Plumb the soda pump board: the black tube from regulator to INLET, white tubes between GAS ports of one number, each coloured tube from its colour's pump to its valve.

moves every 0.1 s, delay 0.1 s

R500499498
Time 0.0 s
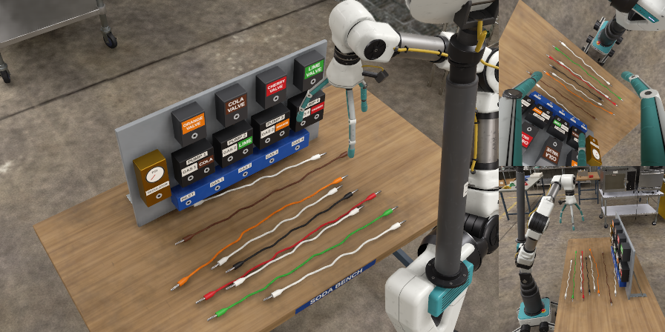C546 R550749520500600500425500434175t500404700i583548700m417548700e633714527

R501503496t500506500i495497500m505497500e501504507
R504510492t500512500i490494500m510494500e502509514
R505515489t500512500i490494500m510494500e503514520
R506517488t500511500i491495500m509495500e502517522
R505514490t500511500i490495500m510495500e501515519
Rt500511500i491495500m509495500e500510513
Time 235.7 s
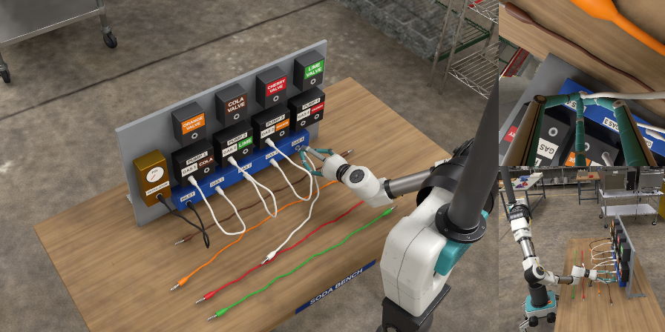C546 R541852601448534579417500445002t500491699i497507697m495498697e655787525

Rt500518493i486483491m519493492
Rt500525489i477477484m529488485
hold
Ri479479485m528489486
Ri480482486m528490487
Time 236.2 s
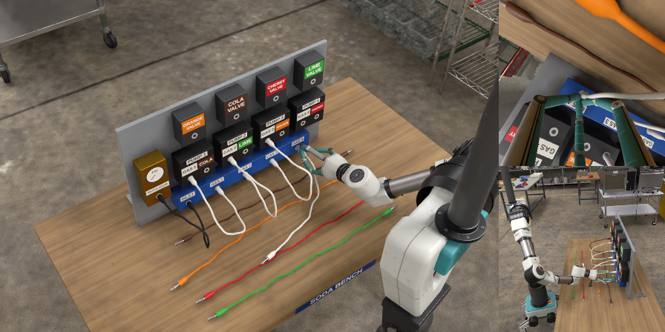C546 R541852601448534579417500445002t500493698i493505697m494496697e656787525

Rt500514494i490488492m518496492
Rt500498498i509499499m501506499
Rt500487501i522507503m489513503
Rt500487501i522507503m487514503
Rt500491502i518504504m490511503
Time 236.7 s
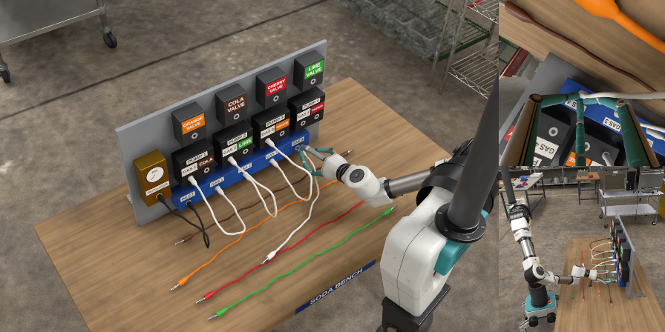C546 R540852601448534578417500445014t500484698i504511697m488504698e656787525

Ri512499502
Ri504497500m500501500
Rt500501500i500498500
Ri498499500
R500499498t500501500i498499500m500499500
R503501494
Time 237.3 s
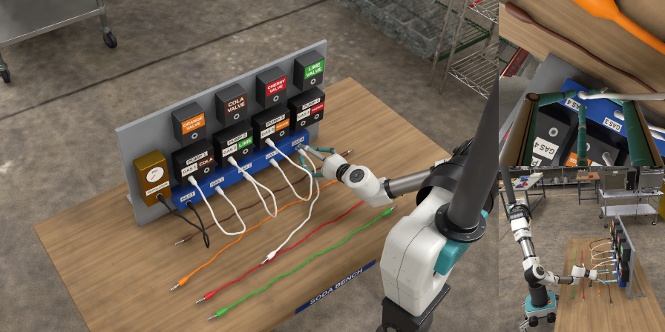C546 R541852601448534578417500445028t500480699i518510700m483511699e656787525

R505503490t500501500m501499500
R506502488
R506500489
R505499491
hold
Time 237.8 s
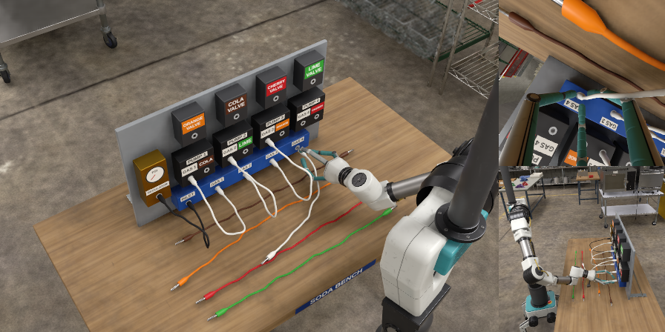C546 R542853598448534578417500445026t500481699i517510700m484510699e657787524

R502499496
Ri499500500
hold
hold
R500499498t500505500i495497500m504497500
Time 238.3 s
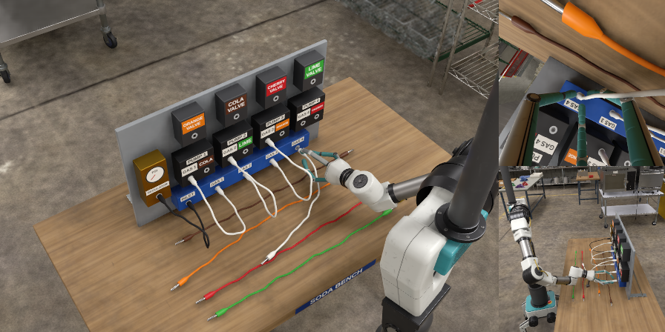C546 R543854597448534579417500445025t500481699i516510700m484510699e658787523

R501499498
Rt500505500i496497500m504498500
Rt500505500i495497500m504498500
Rt500505500i496497500m504498500
R500499499t500505500i495497500m504498500
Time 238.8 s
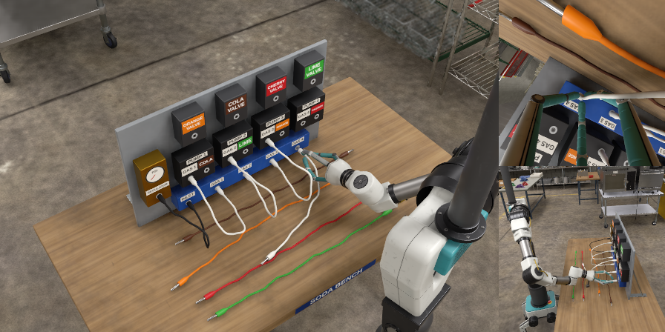C546 R543854597448534579417500445010t500489699i509506700m489506699e658787523

Rt500505500i495497500m504498500
Rt500501500i499499499m504498500
Rt500504498i494496497m504497498
Rt500511496i486491494m512493495
Rt500509497i488492496m509494496
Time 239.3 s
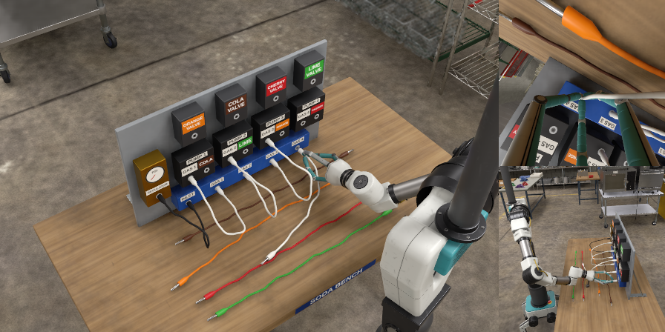C546 R543854597448534579417500445005t500492699i508505700m493504699e658787523

Ri489493496
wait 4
R499499500
hold
hold
R498499501
R496499503
R494499506
R492499509
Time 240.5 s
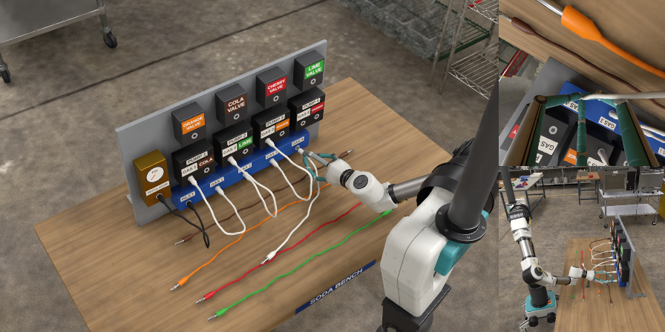C546 R543854597448534579417500445004t500492700i508505700m493504699e658787523

R490499513m509495497
R489499516
R487499519
R486499521
R487500518t500512496i485491494m510493496
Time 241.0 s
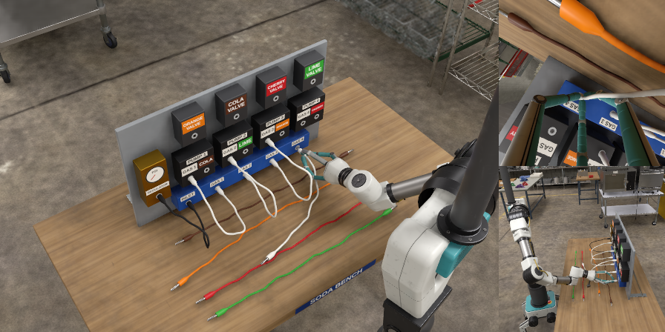C546 R542854598448534579417500445006t500490699i509506700m493505698e656788523

R489500516
R493501511t500511497i485491495m507494499
R498502503t500512497i483489494m508494498
R503502495t500514496i483486493m511493497
R503502494t500515495i483485492m512492495
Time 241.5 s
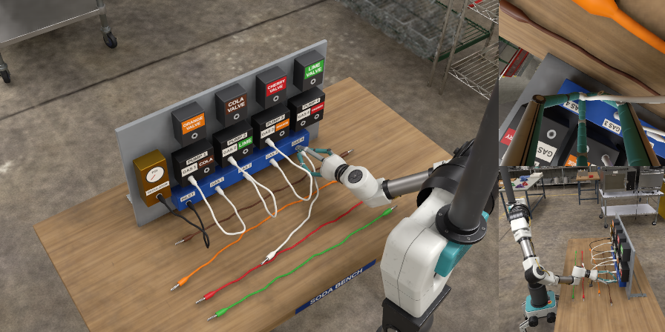C546 R540853601448533579417500445008t500489700i509510701m494504698e654788524

R503502494t500516494i482484491m514491494
Rt500517494i481483490m516491493
Rt500518494i480483490m518491493
Rt500519493i479482489m519490492
Rt500520492i478480488m521490491
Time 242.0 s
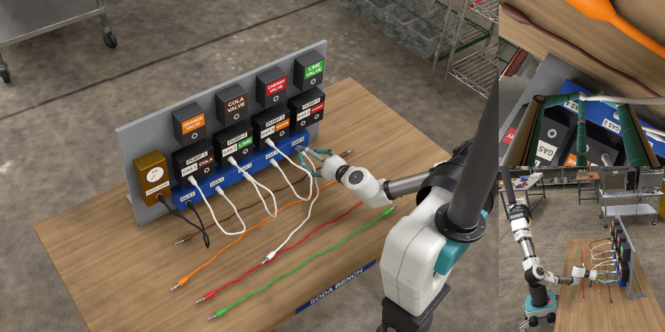C546 R540853601448533579417500445008t500490700i507510701m493503699e655788524

Rt500521492i477479488m522489490
R500498498500500500500t500522491i476479487m523488489
Rt500524491i475478486m524488489
Rt500525490i474477485m526487488
Rt500526489i473476484m526487487
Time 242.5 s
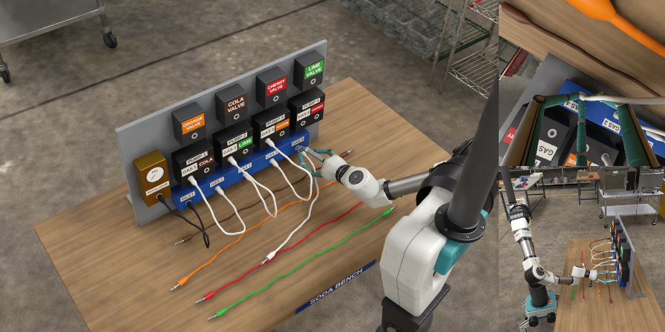C546 R540853601448533579417500445007t500490700i507510701m494503698e655788524

R500498499t500527489i472475483m527486487
Rt500528488i471474482m528486486
Rt500529488i469473481m529485485
Rt500530487i468472480m530485484
Rt500529487i467475480
Rt500514495i484486493m514493494
Rt500495501i512503503m496505502
Rt500490501i516504503m491509503
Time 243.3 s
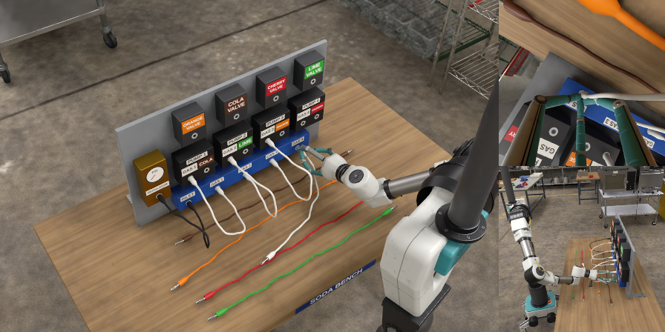C546 R540852601448533579416500445000t500493699i497507698m497499696e655788524

Rt500488501i518505502m487511503
Rt500491500i515501500m489508501
Rt500497499i507498499m495504500
R500498498i502498500m499501500
Rt500501500
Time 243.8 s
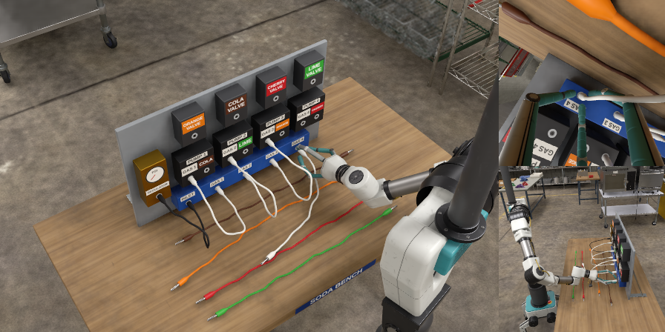C546 R540853601448533579417500445028t500480699i518511699m483510699e655788524

Ri498499500m500499500
hold
R502500496
R505502491500500499500
R507502488499499499500
R507501488
R506500490
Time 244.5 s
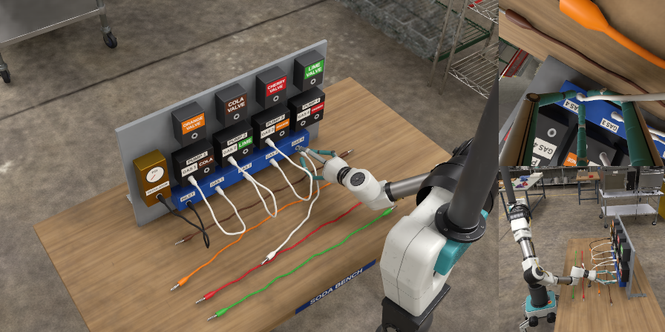C546 R541854599448534578417500445026t500480699i516510700m483510699e656788523

R504499493500500500500
R503499495
Ri501500500
hold
hold
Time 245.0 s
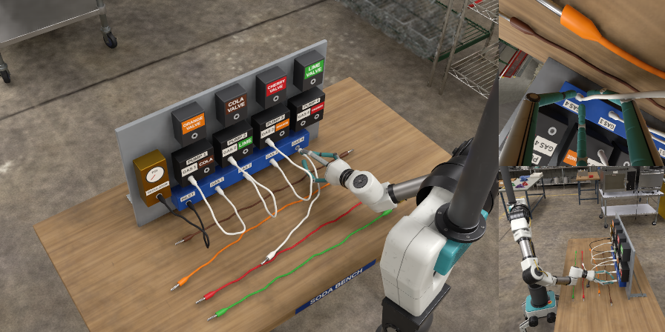C546 R543854597448534578417500445026t500480699i516510700m483510699e658787523

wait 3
R500498498
hold
Ri501499500
hold
hold
Rt500503500i497498500m502499500
Rt500505500i495498500m504498500
Ri495498500
Rt500505500i495498500m504498500
Rt500504500i496497500m504498500
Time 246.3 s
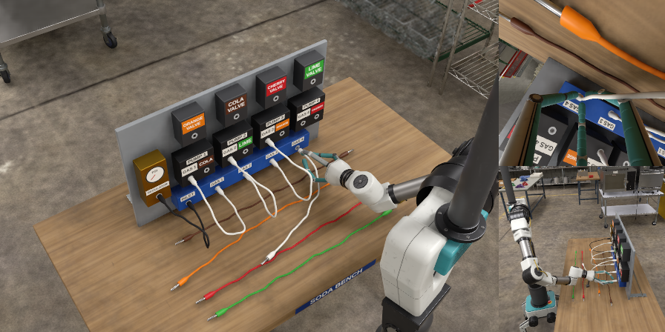C546 R543854597448534578417500445017t500485699i512507700m487508699e658787523

Rt500505500i496497500m504498500
Rt500505500i496497500m504498500
Rt500505500i495497500m504498500
Rt500499500i495497500m500499500
Rt500502499i497498499m502498499
Rt500510497i489493495m510494496
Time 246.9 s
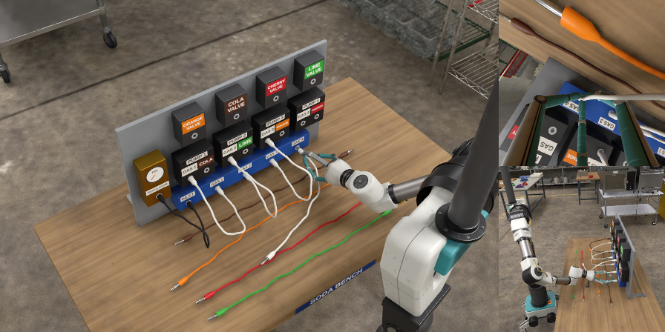C546 R543854596448534578417500445006t500490700i507504701m491506700e658787523

Rt500516494i483490491m517490492
Rt500514495i484491492m515491493
Rm515491494
R500499499t500509497i489493495m509494497
Rt500508497i490494496m508494497
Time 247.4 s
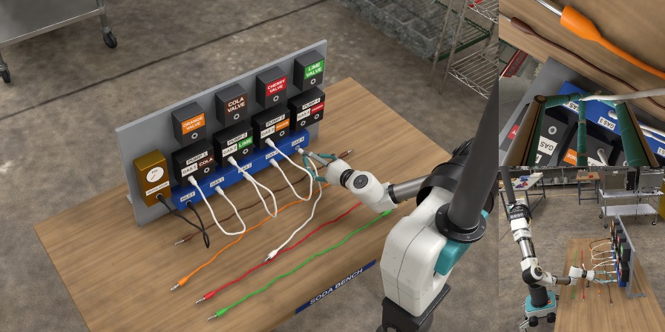C546 R543854596448534578417500445004t500492699i506504700m493505699e658787523

Ri490493495m509494496
Rt500510497i488492495m511493496
Rt500511496i487492494m512492495
hold
Rt500513495i485490493m514491494
Rt500508497i490494496m508494497
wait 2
R498498501
R497497503
R494497506
R492497510
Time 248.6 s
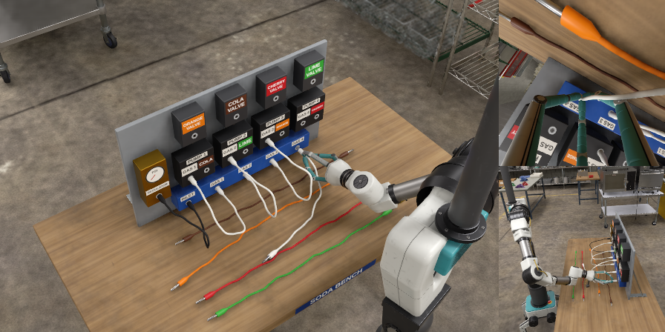C546 R543854597448534578417500444004t500491699i506504700m492505699e658787523

R490498513m509494497
R489497516i490494496
R487498519t500510497i488493495m510493496
R486498520t500511497i486492495m512492496
R488498517t500514496i484490493m513491495
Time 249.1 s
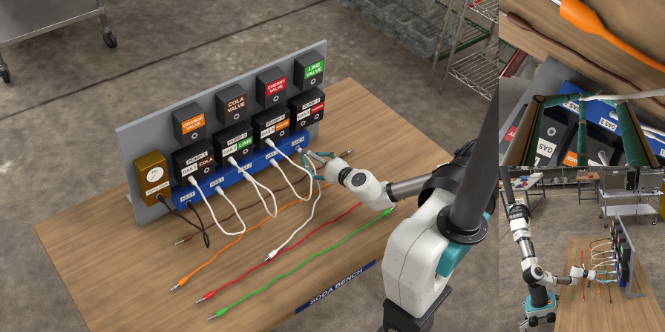C546 R541854598448534578417500444007t500490699i508505700m493506698e656788523

Ri482489493m514490495
R495499507t500516495i481488492m515488494
R500498500t500517494i480487491m516487493
R501499497t500518494i478486490m518487492
R502499496t500519493i477486489m519486491
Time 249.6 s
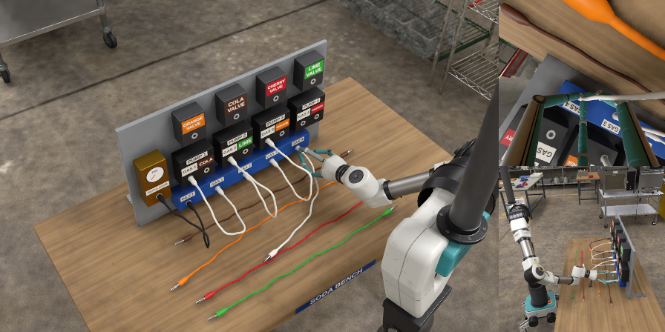C546 R540854601448534578417500445007t500490699i508506700m493507699e655789524

R502499496t500520492i476485488m520485490
R501498496t500521492i475484487m522484489
Rt500522492i474483487m523484489
Rt500523491i472483486m524483488
Rt500524491i471482485m526482487
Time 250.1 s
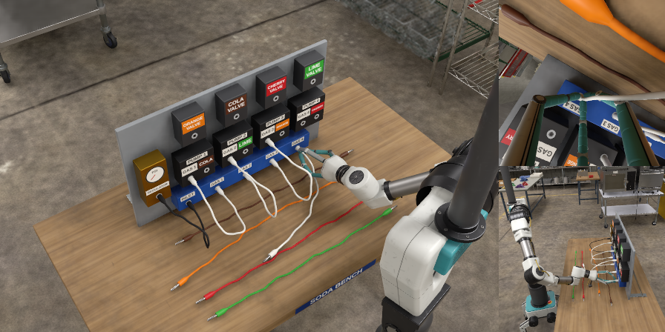C546 R540854601448534578417500445006t500491699i507506700m493507699e655789523

Rt500525490i470481484m527481486
hold
R501499497t500515494i480487489m518487491
Rt500497498i500498496m499498497
Rt500485500i514506499m486505500
R502498496t500483501i517508500m483507501
R506495491t500487501i515508501m486507502
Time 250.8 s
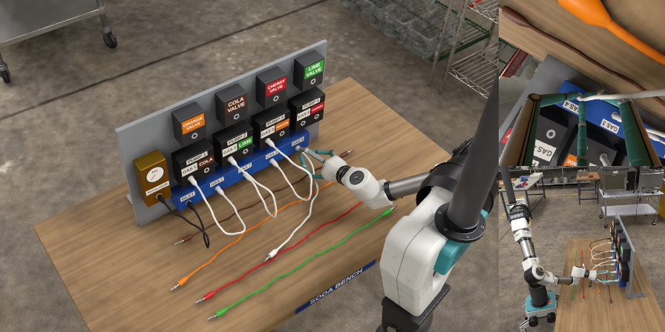C546 R540854600448534578417500445023t500481699i514508698m485509698e656789523

R511492482t500496501i505503501m495503501
R519486470500499499500e523482501
R525479459498498498500t500501500m501500500e532471504
R525468453492492493500
R521459451486487488500
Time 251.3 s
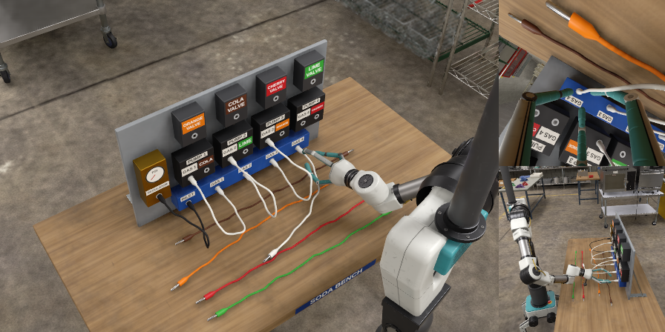C546 R546850591447536577417500444041t500473700i523514700m477514700e662784523

R512455455482483485500
R504458460482482483500
R498461468483482483500
R495465473485483483500
R494469478487485484500
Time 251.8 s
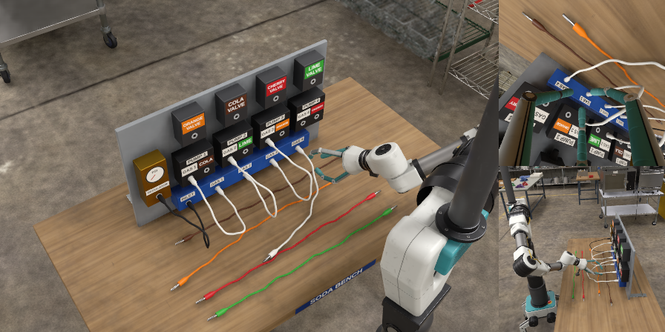C546 R549836574443562554432501427040t500474700i523514700m477514699e673757533

R493473479488485485500
R491475480489485485500
R490475480490485484500
R487475477490483482500
R485474474490481480500
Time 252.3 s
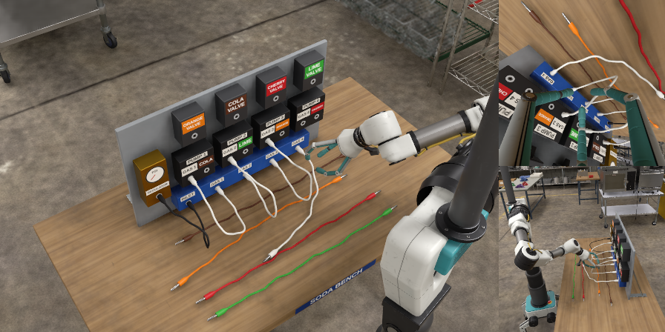C546 R546827566449580532448501415040t500474700i523514700m477514699e671746538

R481475468490477477500
R476475462491474475500
R472479456493471474500
R469485452495469474500
R467496448497466476500
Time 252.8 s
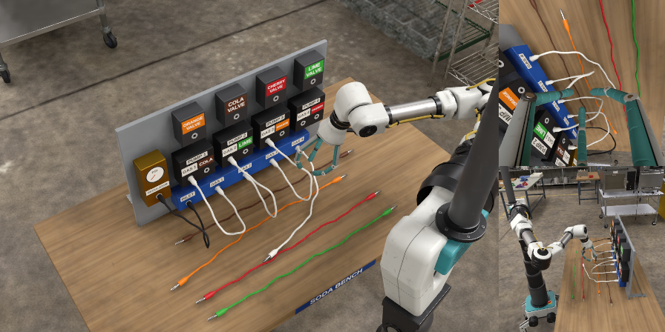C546 R538819552470595508477501403040t500474700i523514700m477514699e655753545

R466507447499465478500
R466520446501463481500
R466531446503463485500
R467543446503462489500
R469552447503462493500
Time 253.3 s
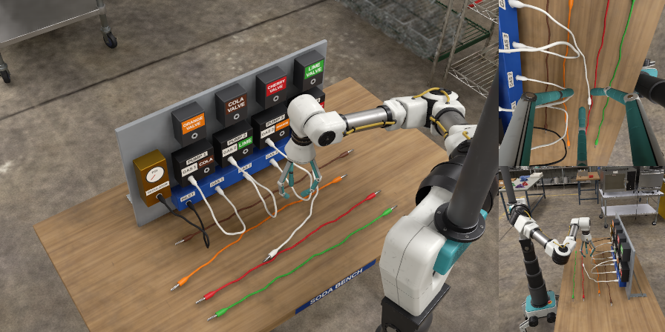C546 R526826532495600499526500403040t500474700i523514700m477514699e621764550

R472560451502464496500
R475564455501467499500
R480561464501473500500
R485555473501480501500
R491544482
